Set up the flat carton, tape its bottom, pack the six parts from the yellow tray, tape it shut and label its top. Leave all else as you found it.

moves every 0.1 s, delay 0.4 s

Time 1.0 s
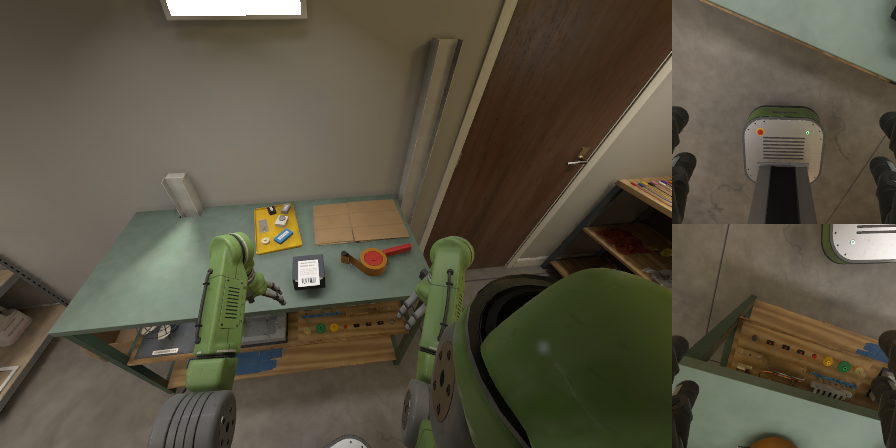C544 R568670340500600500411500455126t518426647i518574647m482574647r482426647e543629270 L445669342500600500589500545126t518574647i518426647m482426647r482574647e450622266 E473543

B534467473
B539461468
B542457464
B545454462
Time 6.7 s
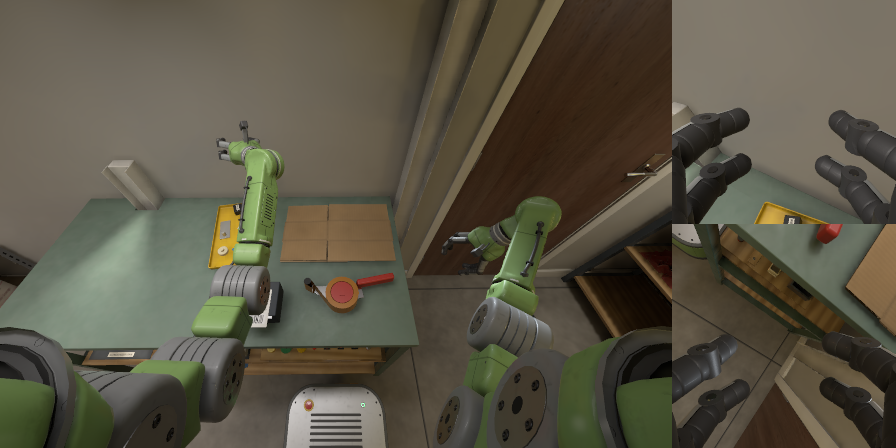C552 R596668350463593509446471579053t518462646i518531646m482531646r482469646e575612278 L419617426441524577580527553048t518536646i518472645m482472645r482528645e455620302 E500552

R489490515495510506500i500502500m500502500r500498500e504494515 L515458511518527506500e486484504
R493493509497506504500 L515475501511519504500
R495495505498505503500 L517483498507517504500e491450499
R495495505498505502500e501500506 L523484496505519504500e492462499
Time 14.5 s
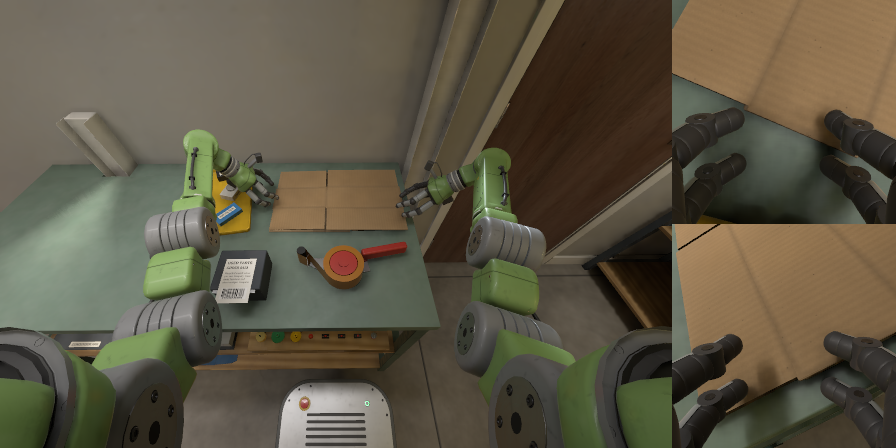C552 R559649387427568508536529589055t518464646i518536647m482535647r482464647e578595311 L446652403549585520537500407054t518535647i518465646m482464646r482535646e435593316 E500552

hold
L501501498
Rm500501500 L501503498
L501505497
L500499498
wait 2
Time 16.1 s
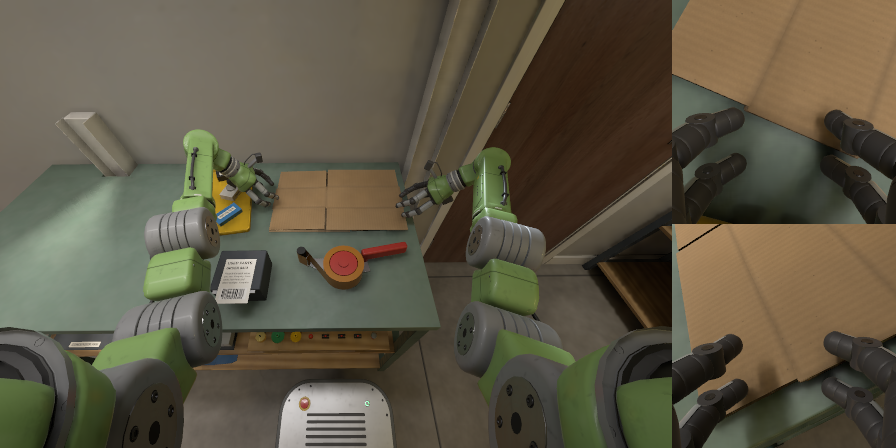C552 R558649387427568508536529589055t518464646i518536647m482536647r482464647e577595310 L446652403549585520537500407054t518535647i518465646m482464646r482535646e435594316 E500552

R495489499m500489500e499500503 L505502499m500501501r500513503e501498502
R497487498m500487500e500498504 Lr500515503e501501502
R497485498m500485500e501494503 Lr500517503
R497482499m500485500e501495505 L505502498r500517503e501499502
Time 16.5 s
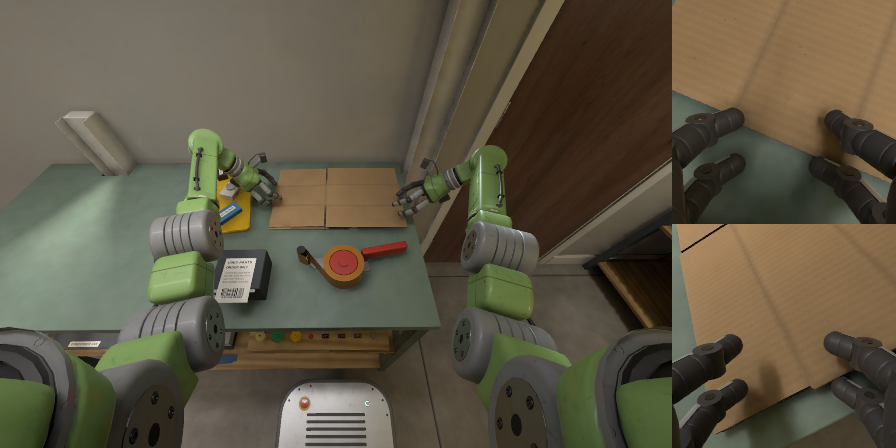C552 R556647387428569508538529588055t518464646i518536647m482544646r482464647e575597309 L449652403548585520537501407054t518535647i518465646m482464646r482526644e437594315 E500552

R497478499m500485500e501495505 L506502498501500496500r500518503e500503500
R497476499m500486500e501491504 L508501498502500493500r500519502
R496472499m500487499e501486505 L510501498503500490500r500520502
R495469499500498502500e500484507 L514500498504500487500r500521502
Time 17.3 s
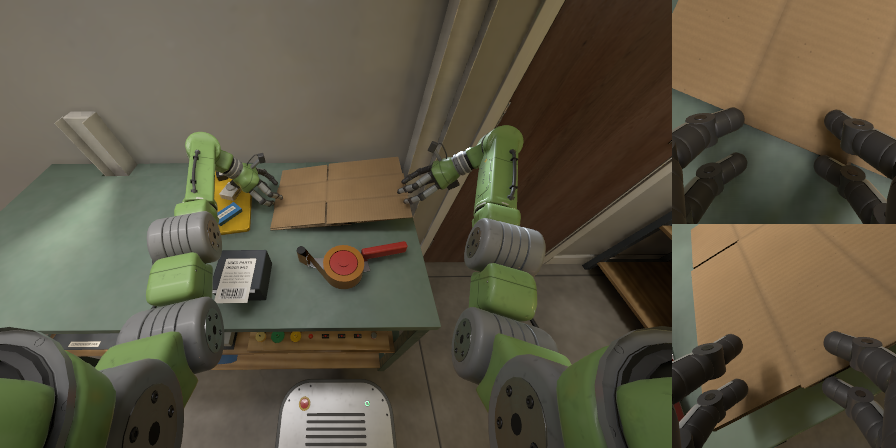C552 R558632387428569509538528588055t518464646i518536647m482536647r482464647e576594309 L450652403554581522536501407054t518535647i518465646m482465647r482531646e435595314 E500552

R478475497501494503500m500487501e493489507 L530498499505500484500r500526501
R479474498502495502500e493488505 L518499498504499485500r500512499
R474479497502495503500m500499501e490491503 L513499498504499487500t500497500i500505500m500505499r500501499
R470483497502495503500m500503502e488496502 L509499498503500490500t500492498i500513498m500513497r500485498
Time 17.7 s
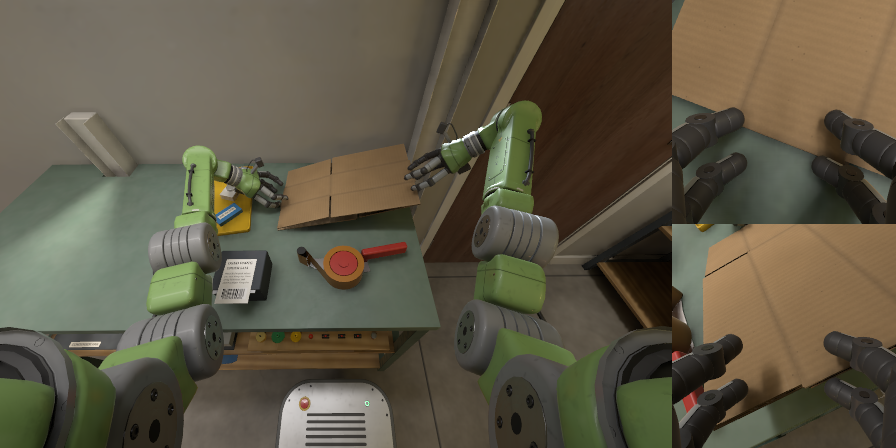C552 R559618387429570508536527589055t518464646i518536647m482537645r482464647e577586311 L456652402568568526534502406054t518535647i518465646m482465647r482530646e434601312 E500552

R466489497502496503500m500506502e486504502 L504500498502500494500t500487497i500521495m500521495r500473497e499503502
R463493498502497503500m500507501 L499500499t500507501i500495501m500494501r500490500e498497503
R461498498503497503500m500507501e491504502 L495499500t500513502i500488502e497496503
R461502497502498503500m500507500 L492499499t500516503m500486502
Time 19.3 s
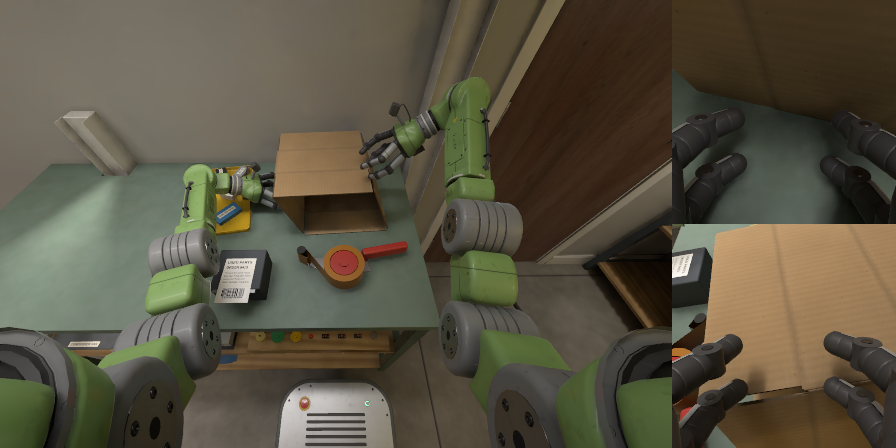C552 R527606385422562495498506600055t518464646i518536647m482537647r482464647e564584313 L461650402583547531534502406058t519539647i518465646m482465647r482536647e433603311 E500552

R506513510541501521500e507527493 L505477497540509503500e503527487
R504510522543509515500 L505474497543510504500
R504509528544514512500t500500501m500500501 L504472497544511504500
R505510530542514512500 L502471498544511503500
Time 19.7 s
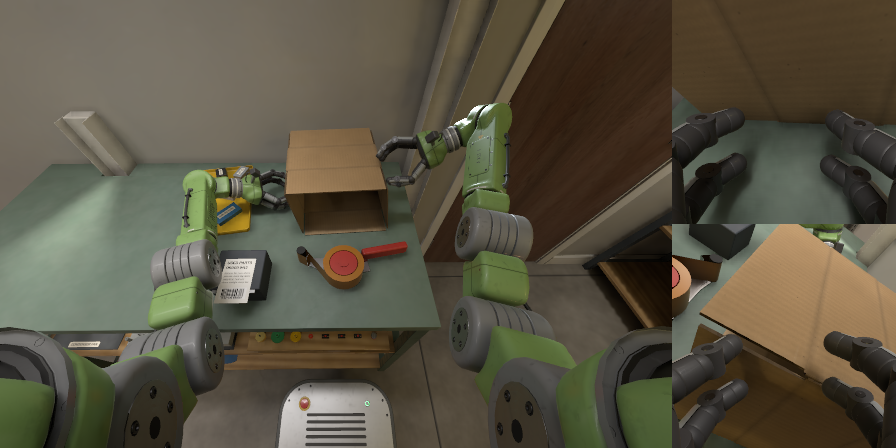C552 R539611384411545496469445578055t518464646i518536647m482536646r482464647e573594313 L462647402584539537526530408055t519536647i518465646m482465647r482536647e433608306 E500552

R506516524530511509500 L501476499540510503500
R506521516516507505500 L502482500535508503500
R506523507507504502500 L505487499529507502500
R506520501t500499500 L509492498522505502500
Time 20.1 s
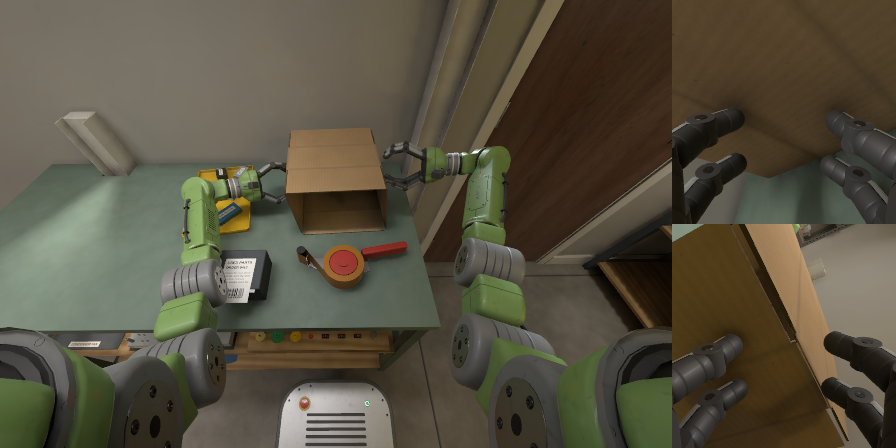C552 R541615393404515522491405530055t518464646i518536647m482536646r482464647e575609307 L465636402588519543511580441055t519536647i518465646m482465647r482536647e434617302 E500552

R504513498 L510496498513503501500
R500504498 L510498498
Ri500498500 L509498498
R495499499i500497500 L508499498
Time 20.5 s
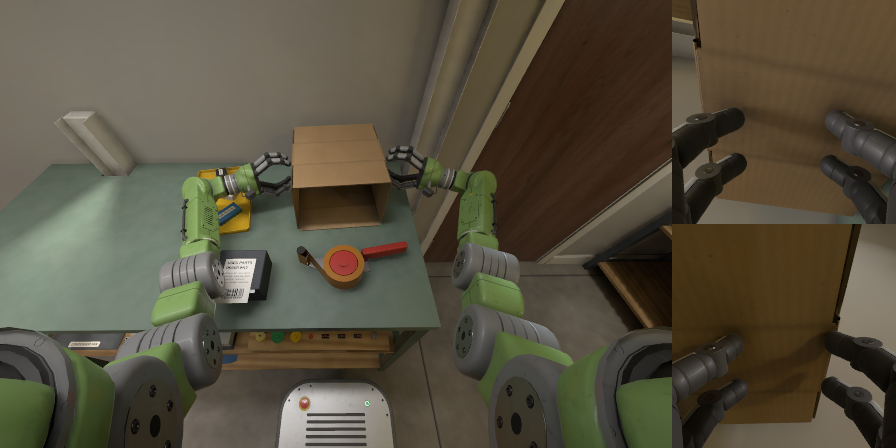C552 R544623401406498534502400500055t518465647i518536647m482535647r482464647e576612308 L466627401593501536503599489055t519536647i518465646m482465647r482536647e432615306 E500552

R494499499t500499500 L507499499t500498500
Ri500497500e498506502
Ri500497500e498506502
Ri500496500
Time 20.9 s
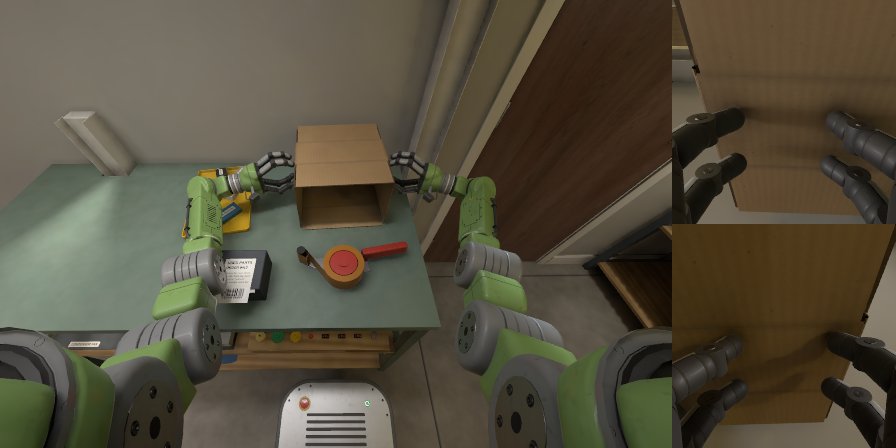C552 R546626401406498535502400500056t518465647i518537647m482535647r482464647e577612308 L468626401594498534501600501055t518536646i518465646m482465647r482536647e433615307 E500552

hold
Rt501499501 Lt501498501
Ri500495500
hold
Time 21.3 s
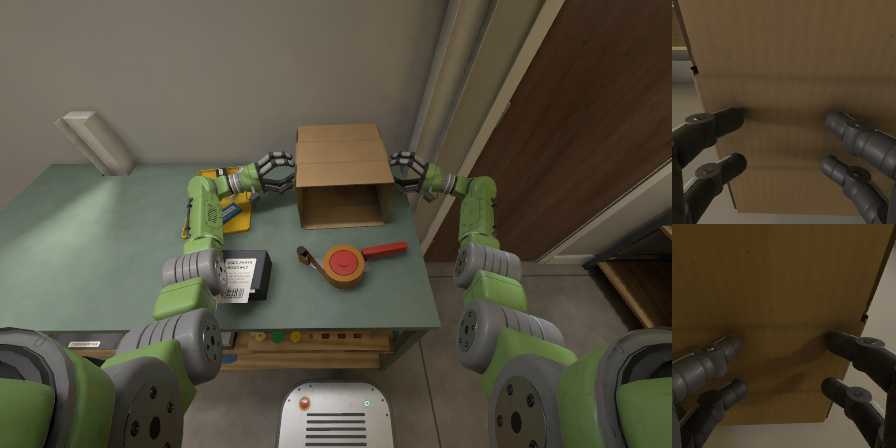C552 R546626401406498535502400500056t518465646i518537646m482535647r482464647e577612308 L469626401594499534501600501055t518536646i518464646m482465647r482536647e433615307 E500552

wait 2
R493496499i500496500e497496502 L506496499e503495501
R493489499e497489502 L506489499i500501501e503488501
R493481499e497483502 L507482499e503483501
R493476498e497482501 L507476499t501499500e503482500
R493475498e497482501 L506476498e503482500
R493477499i500499501e497481502 L506479498e503481501
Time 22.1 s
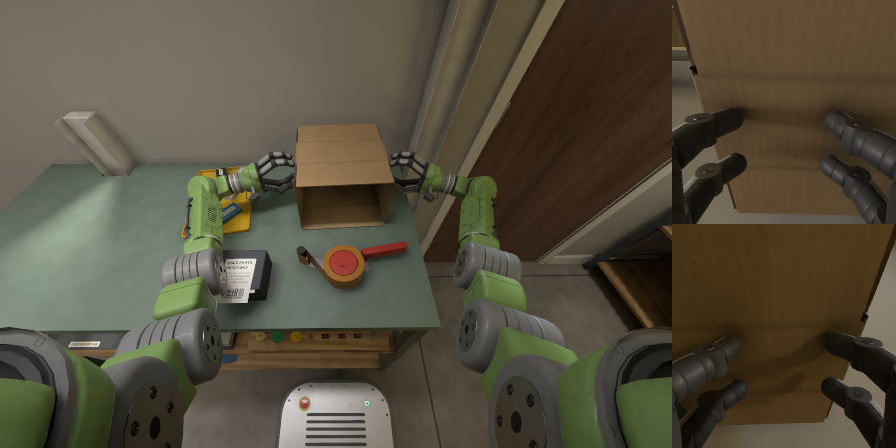C552 R546626401406499535501400500055t518464647i518535646m482535647r482464647e577613308 L469626401594499534501600501055t518535647i518464646m482465647r482536647e433615307 E500552

R493479499t501502501e497480502 L506481499e503481501
R493479499t501503501i500500501e497480502 L506481500e503481501
R493479499t500503500e497481502 L506480499i500502500e503481501
R493479499t500503500i500501500e497481502 L507480499e503481501
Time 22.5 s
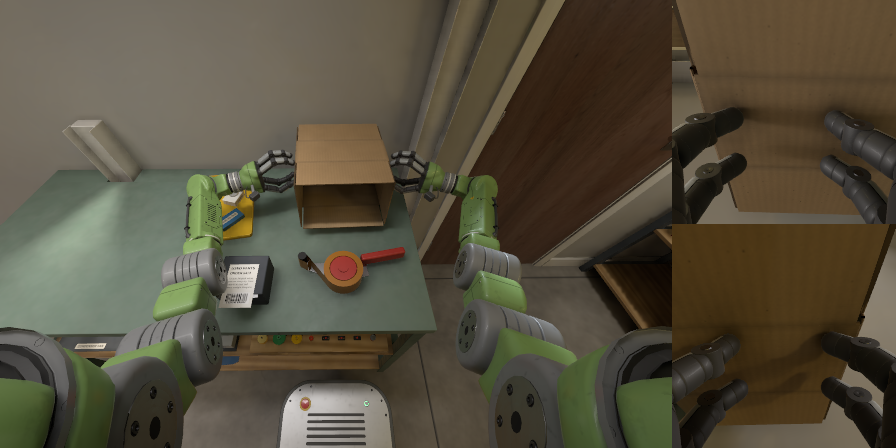C552 R546625401406499535501400500055t519462647i518533646m482535647r482464647e577613308 L469625401594499534501600501055t518535646i518464647m482465647r482536647e433615307 E500552

R493479499e497481502 L507481499t501499501e503481501
R493480499t500503500e497481502 L506482499e503481501
R492479499e497481502 L506480499e503481501
R492480499t500502500e497481502 L506481499e503481501
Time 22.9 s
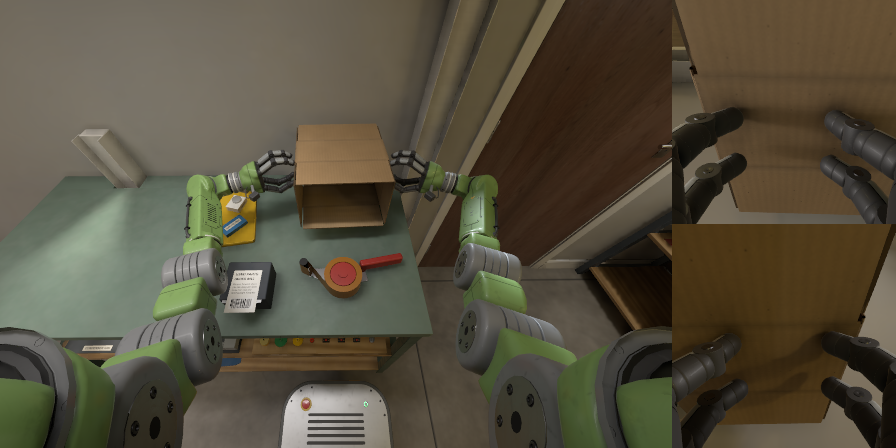C552 R547625401406499535501400500055t519463647i518534647m482535647r482464647e577613308 L469625401594499534501600501055t519535646i518464647m482465647r482536647e433615306 E500552

R493481499i500499500e497481503 L506482498e503481501
R493486499e497481503 L506487498e503481501
R493492499e497487503 L506493499t500498500i500501499e503487502
Rt500501500e497495503 Le503496502
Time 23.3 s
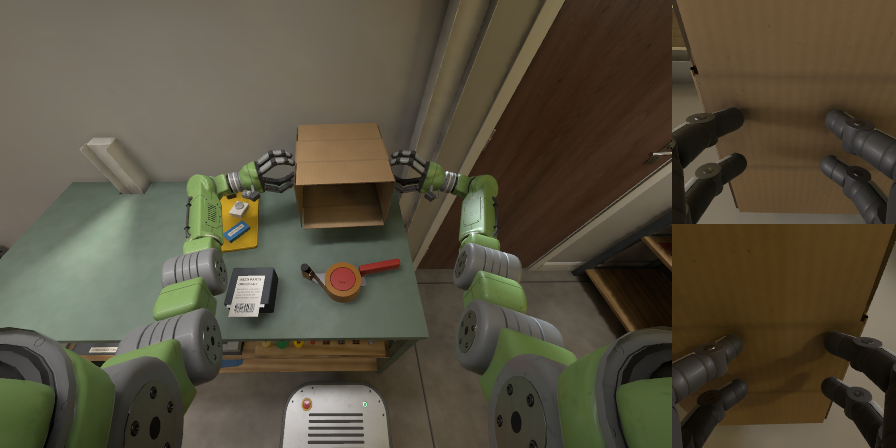C552 R547625401406499535501400500055t519465647i518536647m482535647r482464647e577613308 L469625401594499534501600501055t519536647i518465647m482465647r482536647e433615307 E500552

hold
Rt501500500 Li500501500
Ri500498500
hold
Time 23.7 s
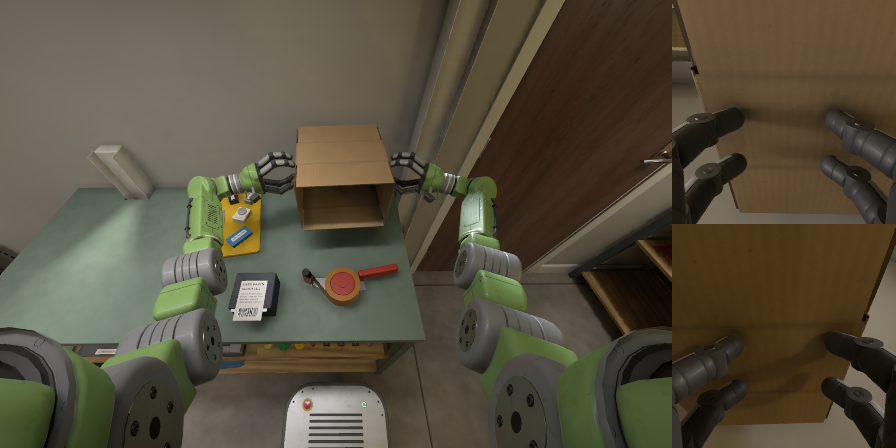C552 R546627401406499535501400500055t518465646i518536647m482535647r482464647e577613308 L469627401594499534501600501055t519536647i518465647m482465647r482536647e433615307 E500552

Rt500500501i500498500
Li500500501 B500502500
Rt500500501i500498500 B499504500
B499505500
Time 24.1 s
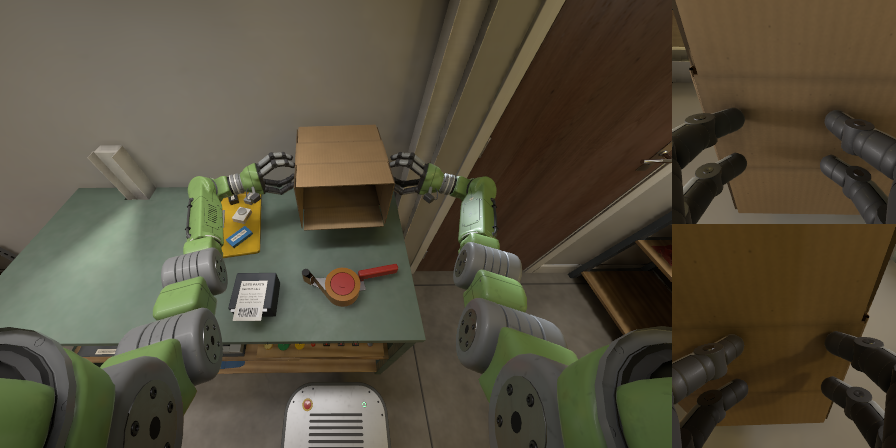C552 R546627401406499535501400500055t518465646i518536647m482535647r482464647e577613308 L469627401594499534501600501054t518535647i518465646m482465647r482536647e433615307 E500552

B499506500
B499508500
B499509500
B498510500
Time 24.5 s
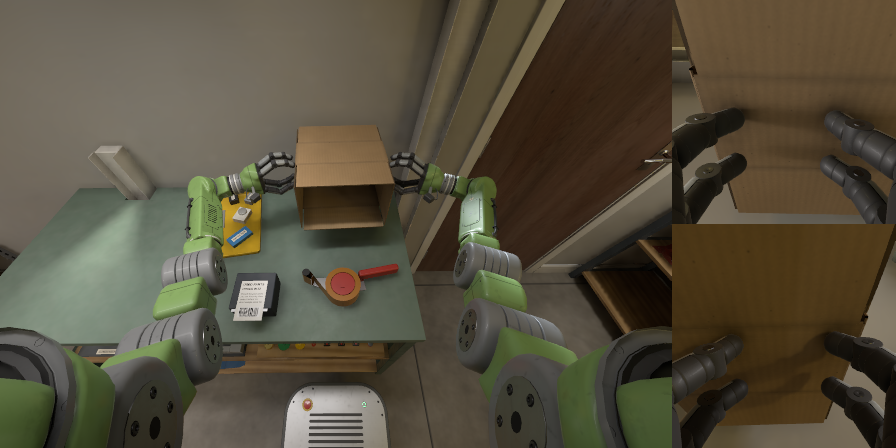C552 R546627401406499535501400500055t518465646i518535646m482535647r482464647e577613308 L469626401594499534501600501054t518535647i518465646m482465647r482536647e433615307 E500552

B498510500
Ri500499501 B498510500
B499510500
Lt501500501 B499510500
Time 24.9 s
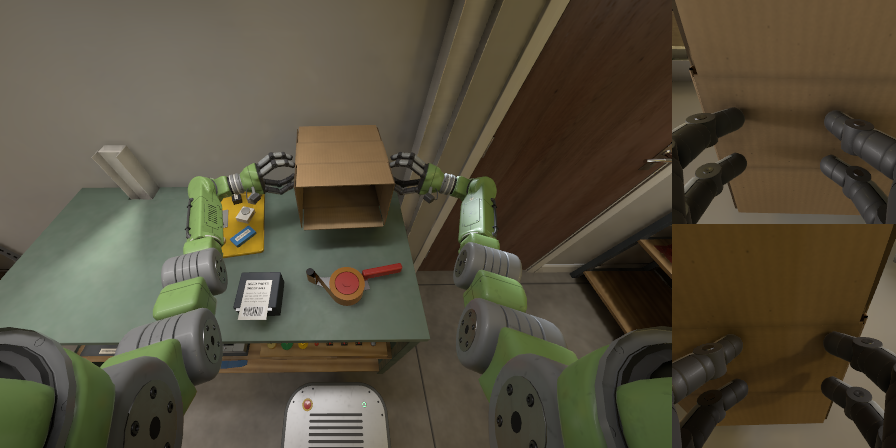C552 R546627401406499535501400500055t518464646i518535646m482535647r482464647e577613308 L469626401594499534501600501054t518535647i518465647m482465647r482536647e433615307 E500552

B499509500
B498508500
B498507500
Lt501499500i500499501 B499506500
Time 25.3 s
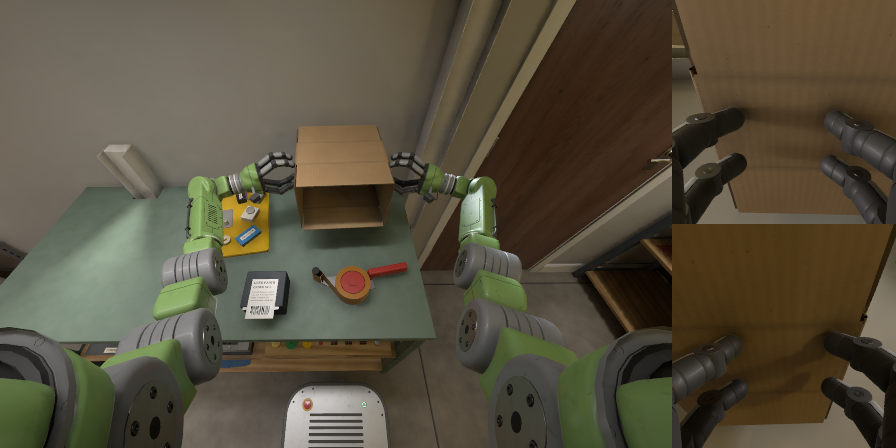C552 R546627401406499535501400500055t518464647i518535647m482535647r482464647e577613308 L469626401594499534501600501054t518535647i518465647m482465647r482536647e433615307 E500552

Rt501501501 B500505500
hold
B500501500
B499502500
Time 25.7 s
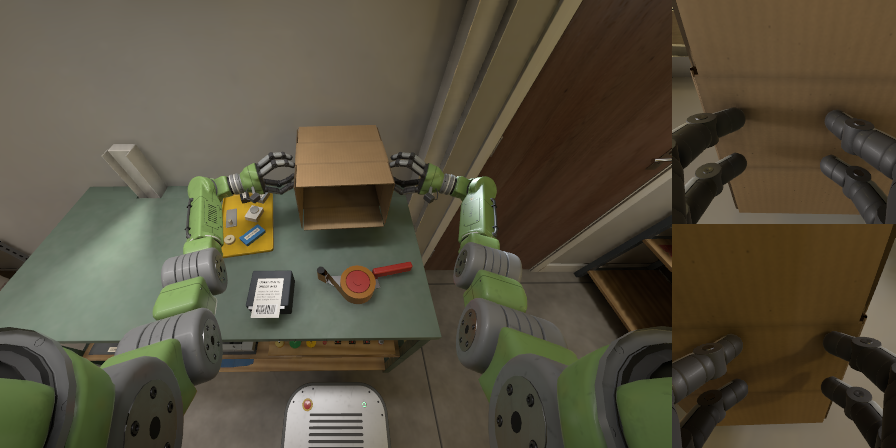C552 R547627401406499535501400500055t518464647i518535647m482535647r482464647e578613308 L469627401594499534501600501054t518536647i518465647m482465647r482536647e434615306 E500552

B499503500
Ri500500499 Li500499500 B499505500
Lt500501500 B499508500
Rt500501500 B499509500
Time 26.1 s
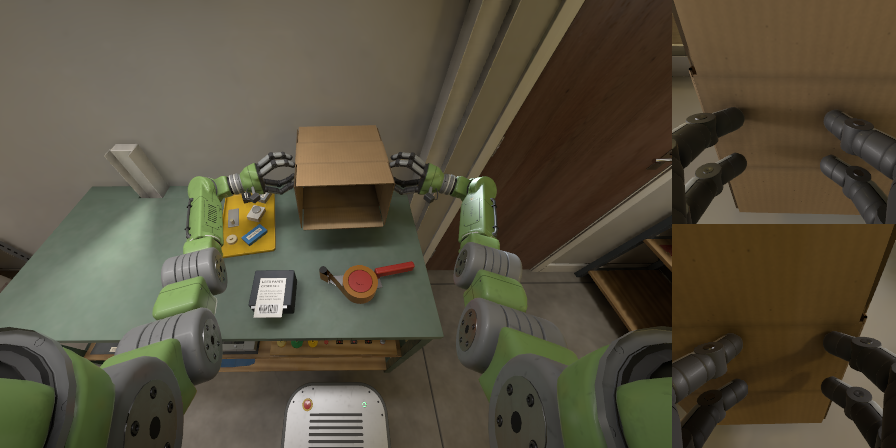C552 R547627401406499535501400500055t519464647i518535647m482535647r482464647e578612308 L469627401594498534501600501054t519535646i518464647m482465647r482536647e434615307 E500552

Lt500501501 B499509500
Ri500500501 B499508500
Li500499500 B499506500
B499503500
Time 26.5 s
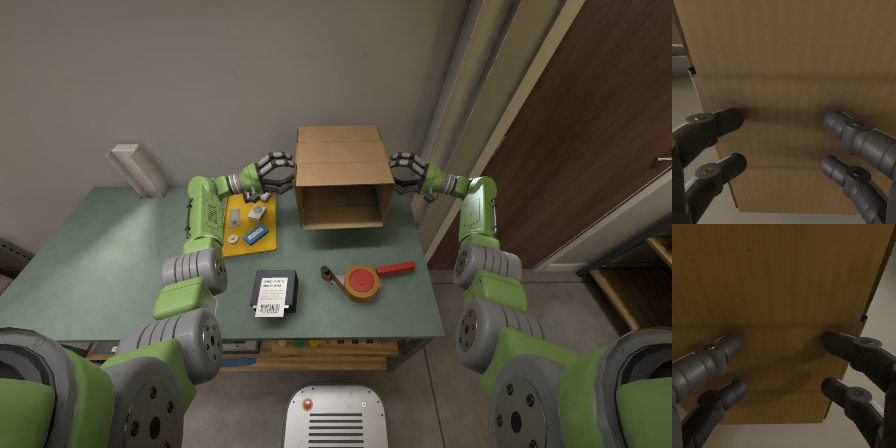C552 R546627401406499534501400500055t519464647i518535646m482535647r482464647e577613308 L469626401594499534501600501054t519535646i518464647m482465647r482536647e433615307 E500552

hold
hold
hold
Rt500499500
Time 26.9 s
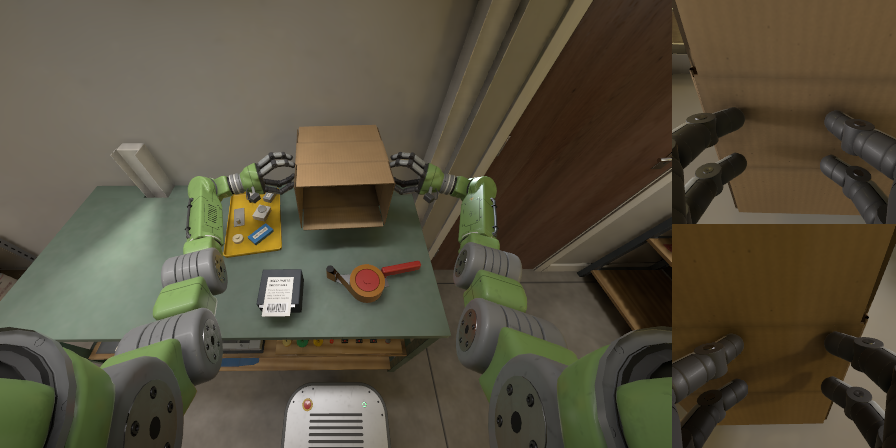C552 R547627401406499535501400500055t519465647i518536646m482535647r482464647e578612308 L469627401594499534501600501054t518535646i518465647m482465647r482536647e434615307 E500552

Li500498500
Lt501500501
hold
Rt500500501
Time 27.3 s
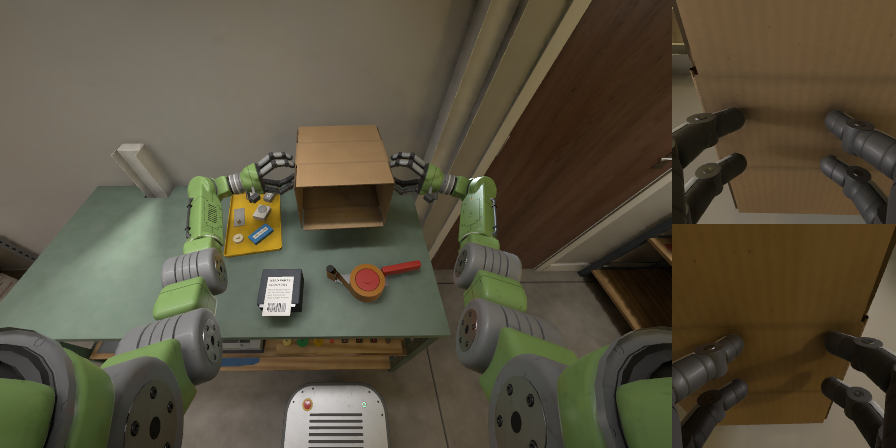C552 R546627401406499535501400500055t519465647i518536646m482535647r482464647e577613308 L469626401594499534501600501054t518536647i518465646m482465647r482536647e433615307 E500552

hold
hold
R492490495487503500500 L505492496486496498500i500498501
R491481492474507500500t501500501 L503485493472493498500
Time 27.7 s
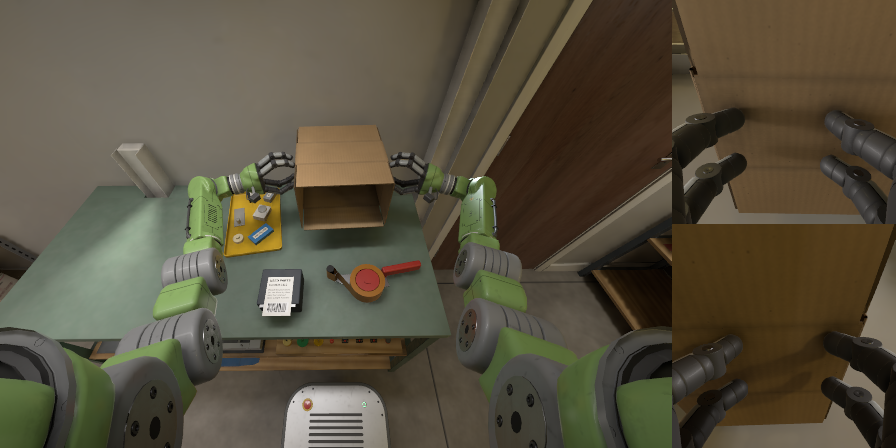C552 R546627401406499535501400500055t518464646i518535646m482535647r482464647e578613308 L469627401594499534501600501054t518535647i518465646m482465647r482536647e433615307 E500552

R490480489470510499500 L502484491468492499500
R490483489470510498500 L502487491468492500500t501501500
R490489492469509497500 L502495493467492501500
R490496495468509496500 L503501496467492502500
R490503496468508495500i500501501 L503508497467493503500
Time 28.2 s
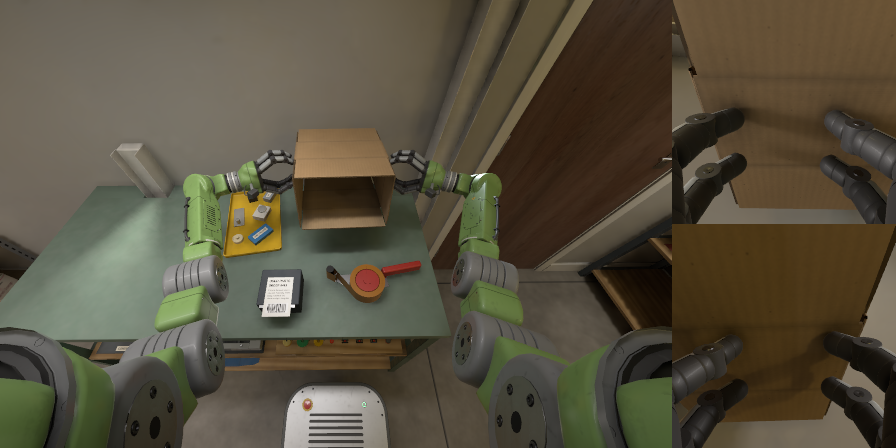C553 R546624399408507538500402519055t518464647i518535647m482535647r482464647e575616302 L468624399593506538501598482054t518535647i518465646m482465647r482536647e434617301 E500552

R490508495469507494500 L503513495468494504500
R490513494469507493500 L504519494468495505500
R491520494469507492500 L504524493467495505500
R490527494469505491500 L503531492468496506500
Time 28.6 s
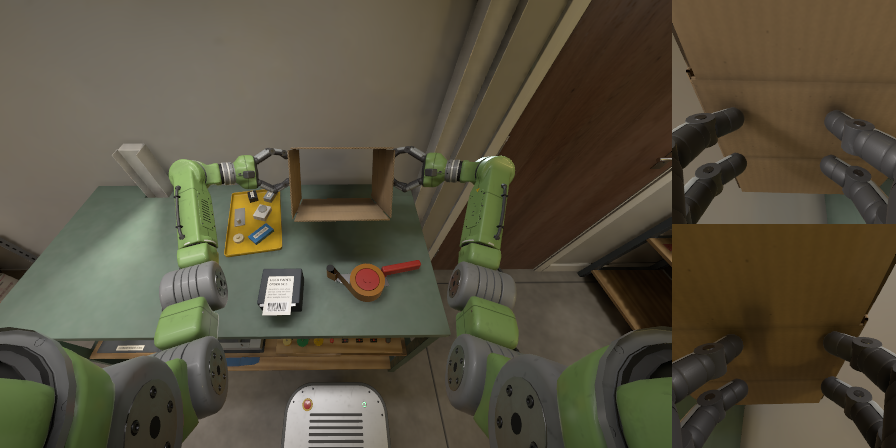C552 R545620397415532542500420560055t518465647i518535647m482535647r482464647e573615300 L466622398588527540502580440055t518535646i518465647m482465646r482536647e435615300 E500552

R490532494469504491500t501499500 L503537493468497507500
R491534495473503492500 L504538494472498506500
R491533496478502493500 L504536494477498505500
R492526496486502495500t502499500i500500499 L505528495485498504500
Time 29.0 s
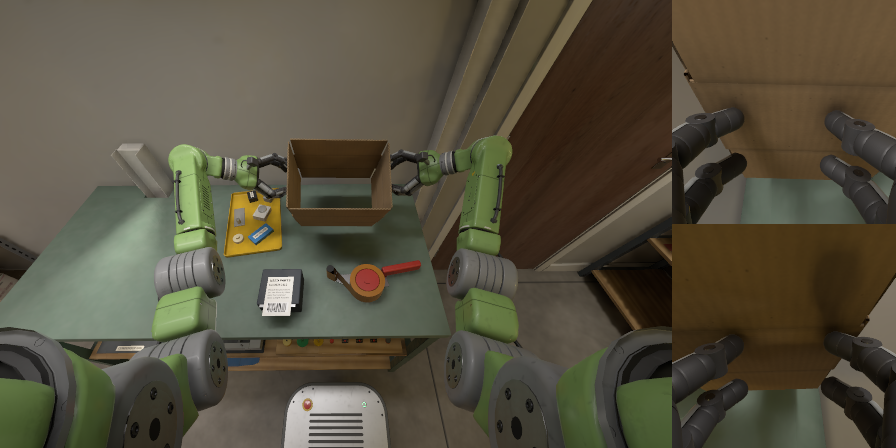C552 R545627394423557529501456590055t518465647i518536647m482535647r482464647e571608303 L465631395583550527502544410055t518535646i518464647m482465646r482536647e436607304 E500552

R494515497494501497500 L505516496493499503500
R499506496498501495500 L500506496498499505500
R504497496500501493500t501499501 L495497496499498508500t502502501
R505481493i500500501 L495479493500499508500i500500499
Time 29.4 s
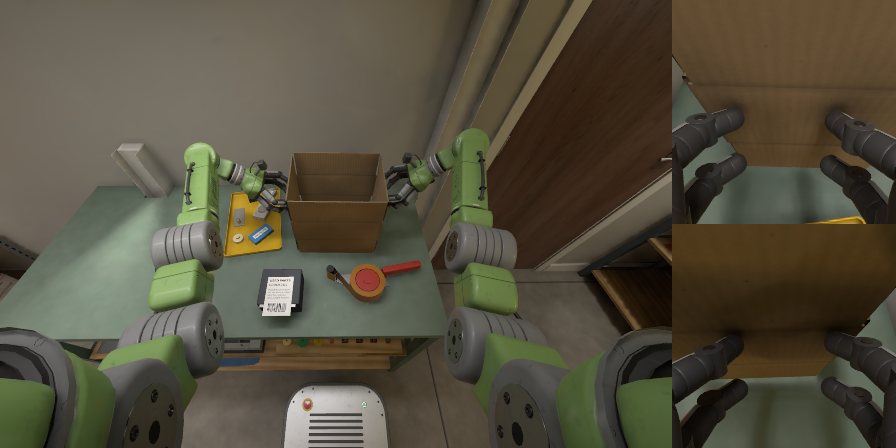C552 R544642391431572505501494600055t518465646i518536647m482535647r482464647e569599312 L464647391578563505502506400055t518535646i518464647m482465646r482536647e435598313 E500552

R504465489500500498500t499500500e500492498 L496460489500500506500t500499500i500501499e504495490
R503458486500499500500e500496499 L498450486500500505500t499499500e504490491
R502458486500499501500 L498449485499500505500t499499499i500501500
R502458486499500502500 L498448486499501505500
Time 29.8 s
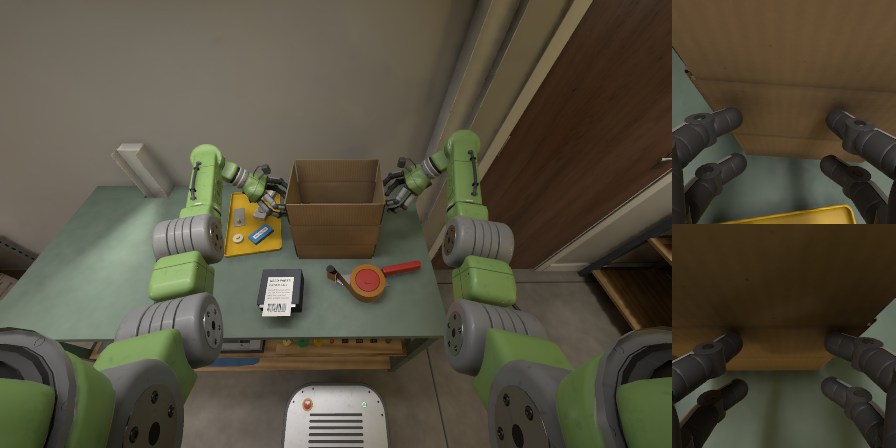C552 R544646391436577501502499600055t520464647i518536646m482535647r482464647e568598314 L463651391573568501502500400057t519536647i518463647m482465646r482536647e436597315 E500552

R502461487499499502500e502485500 L498453487499501504500e502477498
R501475491 L498470491e501488500
L499489496499500501500
R500498499
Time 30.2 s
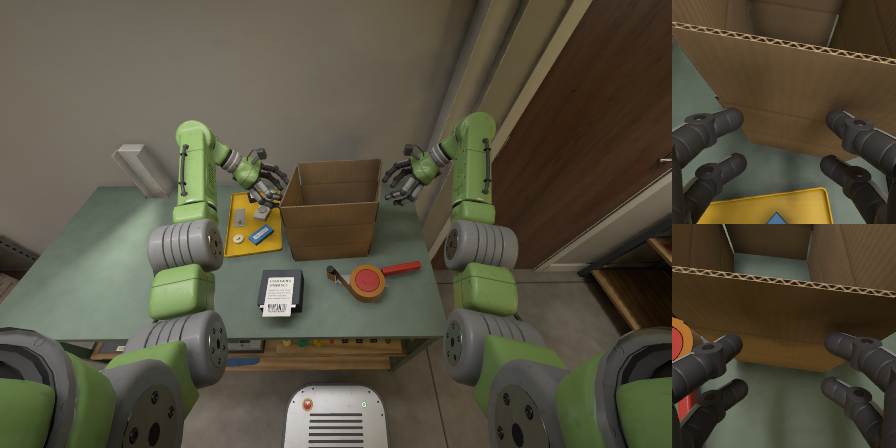C552 R546631386437578502501499600056t519464647i518536647m482535647r482464647e568596311 L461633386567574502502501400056t519536647i518464646m482465646r482536647e438594310 E500552

hold
hold
hold
hold
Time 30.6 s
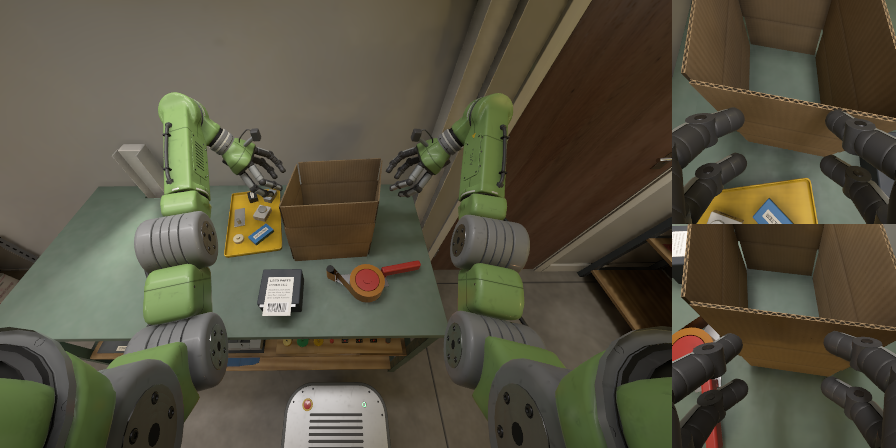C552 R546620383436577501500499600056t519464647i518536647m482535647r482464647e568592310 L460620383564577501501500400055t519536646i518465646m482465646r482536647e438587309 E500552

L499498497
L499499498
hold
hold
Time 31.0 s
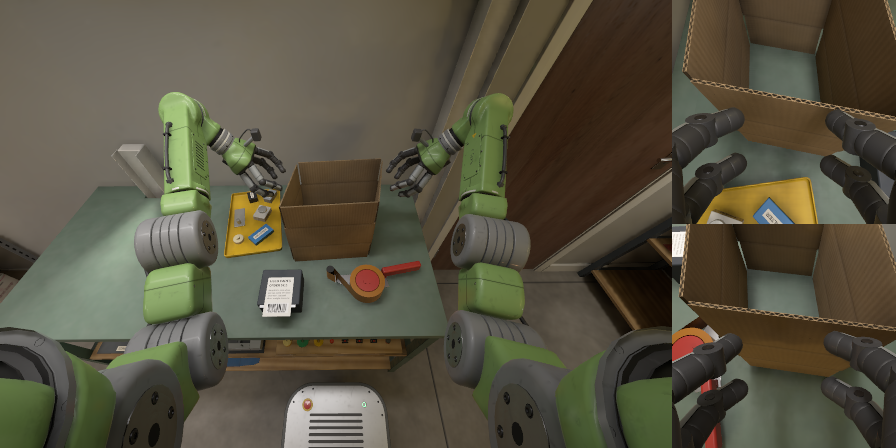C552 R546620383436577500500500600056t519464647i518536647m482535647r482464647e569591309 L461620383564577501501500400055t519536646i518465646m482465646r482536647e438587308 E500552

hold
R487498501500510500500t500495500i500505500m500506500r500495500 L510499496500509500500t500506500i500494500m500494500r500506500
R476498503500518500500t500489500i500511500m500511500r500489500 L520499495500517500500t500511500i500488500m500488500r500511500
R475499503500513500500t500486500i500514500m500514500r500486500e491513493 L522499495500513500500t500513500i500486500m500486500r500514500e510493513
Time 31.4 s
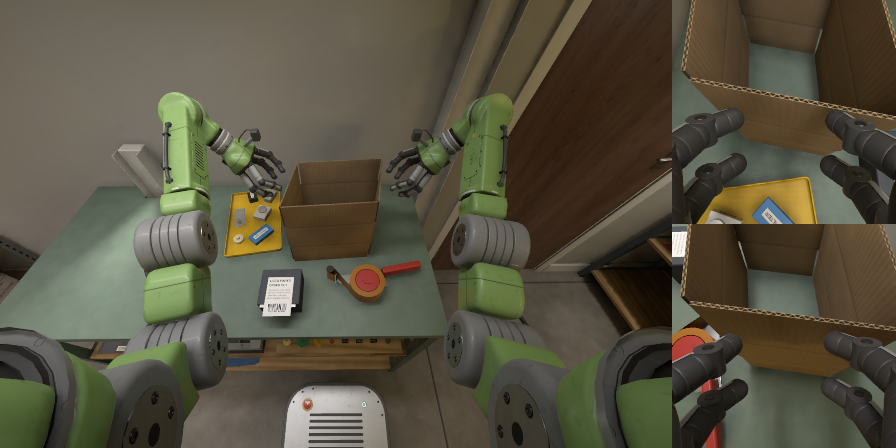C552 R546620383436577500500500600056t519464647i518536647m482535647r482464647e569591310 L460620383564577501501500400055t519536646i518465646m482465646r482536647e438587308 E500552

R480499502 L519499495500505500500e509503504
R484499501 L516499495
R486500500t500499500 L515498496
R485500500500498500500 L517499497500498500500
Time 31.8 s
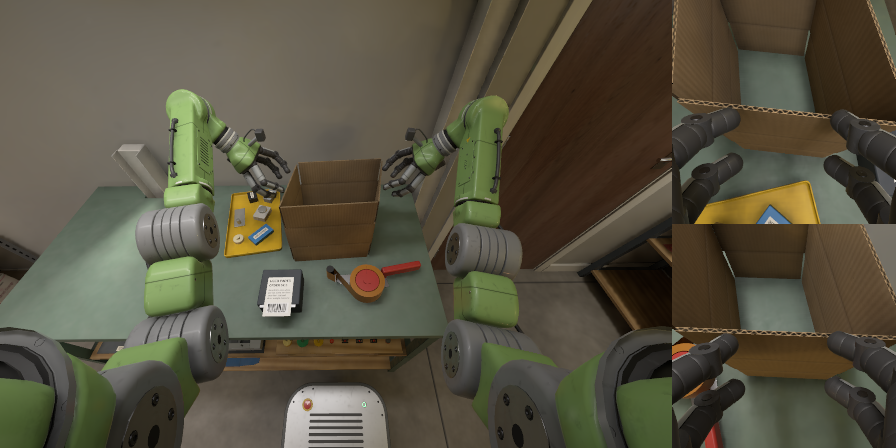C552 R541620384436577509514500599065t519459647i518540647m482540647r482460647e566596307 L464620382564577493489500401066t519541646i518459647m482459647r482541647e440584311 E500552

R482502499500496500500 L518501497500496500500
R480504498501496501500r500498500 L521505498500495499500r500498500
R478507497500496501500r500497500 L523507499500495499500r500496500
R477511496500495501500 L523511500500494499500
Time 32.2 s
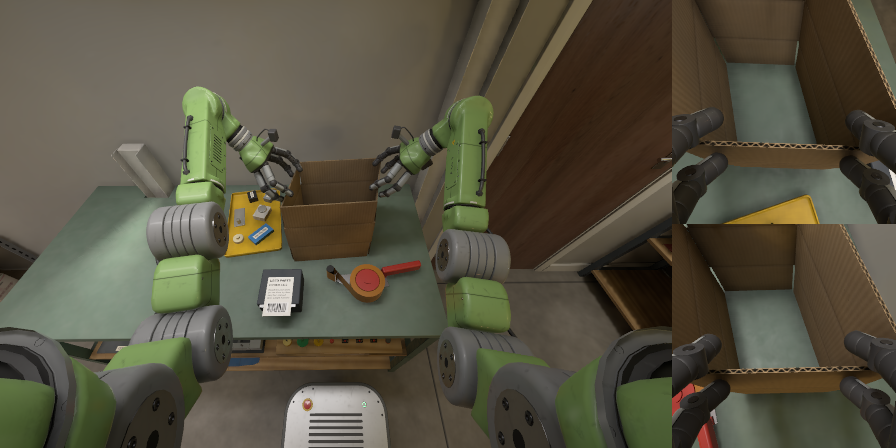C552 R534620386437577511517500599085t519449647i518550647m482550647r482451647e562597306 L472620381563577490484500401084t519550646i518450646m482450647r482551647e444585311 E500552

R477515496500494500500r500496500 L523515501501494500500r500495501
R479520495500495500500r500496500 L521520503500494500500r500495501
R482523494500495501500r500496500 L520523504500494499500
R486525494500496501500m500500499 L515525503500495499500
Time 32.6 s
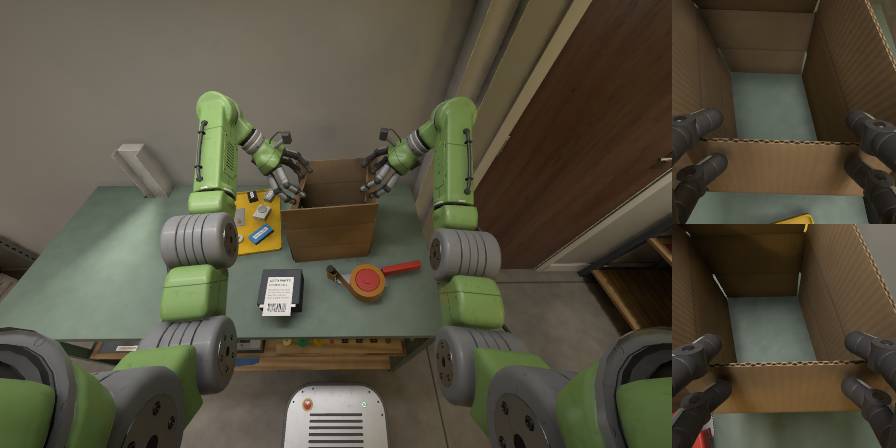C552 R526621386436577507511500599085t519450647i518550647m482551647r482452647e559597308 L480621381563577493490499401084t519550646i518450646m482450646r482554646e447589309 E500552

R489526496 L511526501r500497501
R493526497500499500500 L506525500
R497522498m500501500 L502523499
R499514498 L501514498r500499500
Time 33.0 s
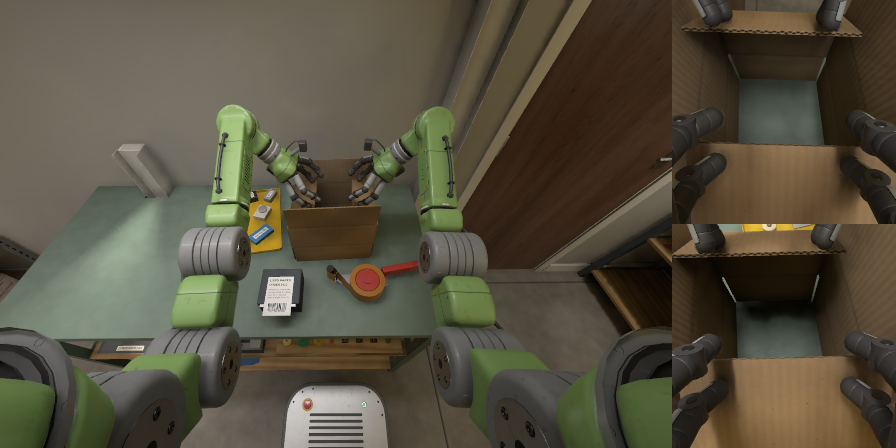C552 R518629384436577502503500600085t519450647i518550647m482550647r482449646e555601308 L488629383563577499498500400084t519550646i518450646m482449646r482550646e451597308 E500552

R500506498r500500501 L500506498
L500502499500499500500m500501501r500501500
Rr500501501
hold
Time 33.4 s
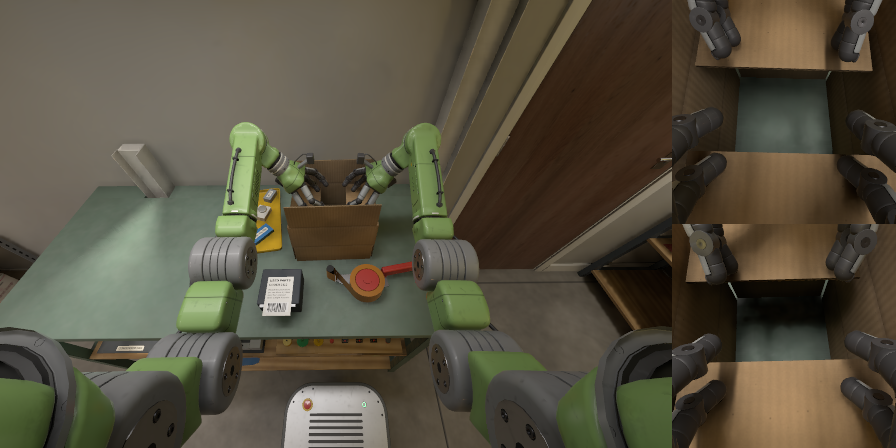C552 R515639384436577500500500600084t519450647i518550647m482550646r482448646e553605307 L491638383564577500500500400084t519550646i518450646m482449646r482549647e452602307 E500552

R500501499r500502500 L499500498r500502500
R496501499 L495500498 B500499498
R491501500500499500500 L489500499500499500500 B499497495
R485501501501498500500r500502500e497497504 L484501499500498500500e493504501 B499495491
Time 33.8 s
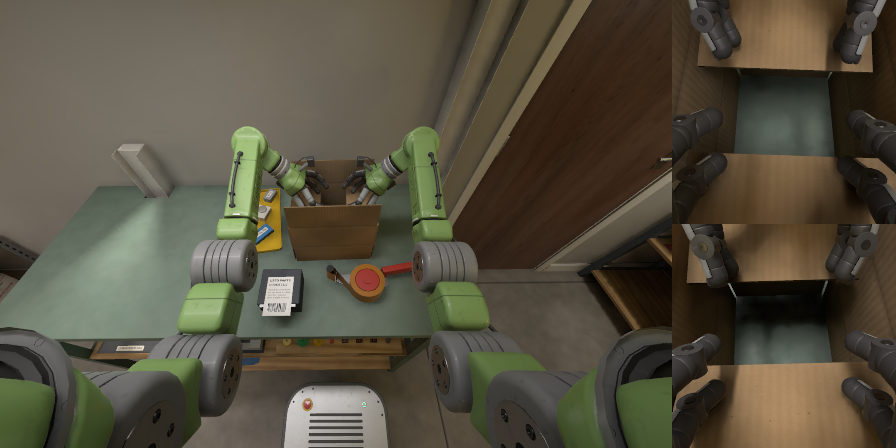C552 R515640384436577500500500600084t519450647i518550647m482551646r482448647e553606307 L491640383564577501501500400084t519550646i518450646m482450647r482549647e453603306 E500552

R479501501501497501500r500502500 L479501499500497500500 B498494487
R475500501500496500500 L474500499500496500500m500500499 B498492484
R471500502500496500500r500502500 L470500498500496500500 B497490482
R468500501501496500500r500502500 L468500497499496500500 B497490480
